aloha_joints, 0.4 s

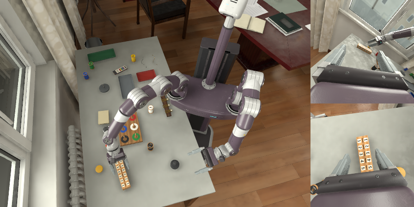R joints 33 58 8 69 52 45 72, 593 -383 102, 46 36 -81, 61 -79 -1, 75. L joints -1 2 79 80 -57 -73 -142, 478 5 214, 57 -81 -12, -73 -57 37, 94. Torso joints 714. Base. Camera 869 -91 1373, -51 -15 -85, -28 96 0
[-0.009, 0.036, 1.381, 1.396, -1.003, -1.269, -2.484, 1.00, 0.570, 1.014, 0.147, 1.199, 0.906, 0.781, 1.251, 0.80, 0.714, 0.000, 0.000, 0.000]

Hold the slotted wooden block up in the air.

[-0.009, 0.037, 1.381, 1.396, -1.004, -1.271, -2.484, 1.00, 0.559, 1.079, 0.158, 1.149, 0.943, 0.756, 1.210, 0.80, 0.714, 0.000, 0.000, 0.000]
